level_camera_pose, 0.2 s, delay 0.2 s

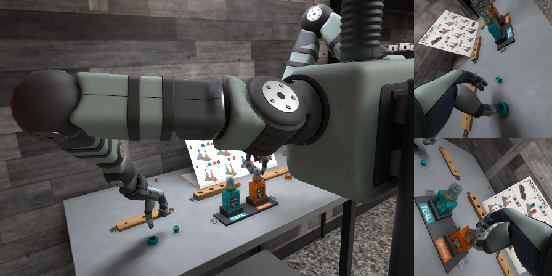R 144 325 830, -3 100 0, -78 -2 63, 24, tips 12 20 104, 20 56 106, 6 57 105, -8 36 47. L -165 380 656, 1 100 0, -36 0 -93, 42, tips 13 -12 105, 20 -67 105, 6 -67 106, -8 -34 55. Base. Camera 451, -2 24 97, 100 7 0
R536581458497600500422498563024t500500500i500500500m500500500r500500500 L459595414501600500464500407042t500500500i500500500m500500500r500500500 B500500500

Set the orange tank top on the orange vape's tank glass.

R544575467497600500420498560044t500491500i500512500m500511500r500498505 L455600412501600500476500403043
